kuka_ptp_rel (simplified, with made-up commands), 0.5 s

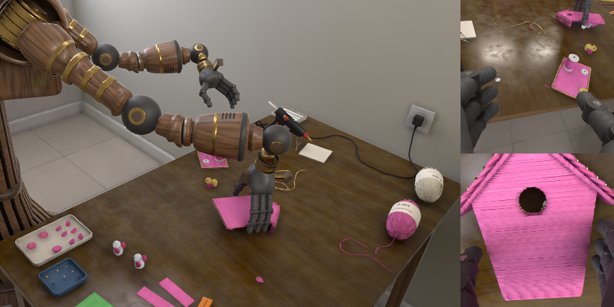R joints 48 36 38 24 -103 62, 561 -596 44, -18 10 -98, -1 -99 -10, 126, tips 0 -73 145, 23 72 146, 0 72 147, -23 72 147. L joints 41 -14 55 50 -81 19, 682 -110 126, 9 -88 -47, -98 -15 9, 90, tips 0 54 145, 23 -53 147, 0 -53 147, -23 -53 147. Torso joints 700. Camera 69 -1421 814, 39 76 -53, 91 -40 9

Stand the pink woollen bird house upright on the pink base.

R: GRIP(107.7)
R: SET_thumb({thumb_x 0.0, thumb_y 10.8, thumb_z 1.7})
R: SET_index({index_x 0.0, index_y -10.3, index_z 1.0})
R: SET_middle({middle_x 0.0, middle_y -11.0, middle_z 1.0})
R: SET_ring({ring_x 0.0, ring_y -11.5, ring_z 1.2})
L: GRIP(90.3)
